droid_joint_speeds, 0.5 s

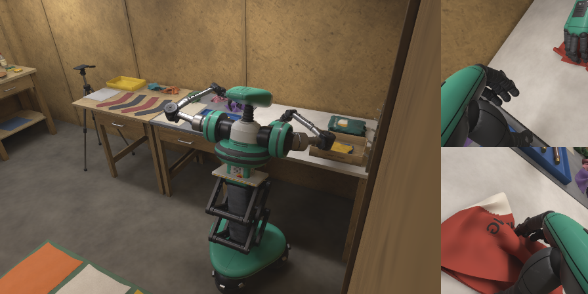R joints 83 43 -70 107 90 -63 -23, 496 -23 17, 0 2 -100, 17 98 2, 90, tips 15 -6 123, 20 94 127, 4 104 125, -12 104 122, -28 103 103. L joints 57 99 -19 130 107 -56 4, 454 249 201, 14 -10 -99, -81 56 -17, 52, tips 15 -13 124, 21 -80 125, 4 -81 125, -12 -81 122, -28 -82 109. Torso joints 141. Base. Camera -1386 -656 1164, 74 42 -53, 46 -88 -5

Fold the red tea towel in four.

[-0.02, -0.02, 0.05, -0.12, 0.23, -0.18, -0.49, 0.07, 0.003, 0.001, 0.000, 0.000, 0.002, 0.000, 0.000, 0.000, 0.000, 0.000, 0.000, 0.000, 0.000, 0.000, 0.000, 0.00, 0.00, 0.00, 0.00, 0.00, 0.00, 0.00, 0.46, 0.000, 0.000, 0.000, 0.000, 0.000, 0.000, 0.000, 0.000, 0.000, 0.000, 0.000, 0.000, 0.000, 0.000, 0.000, 0.000, 0.000, 0.000, 0.000]
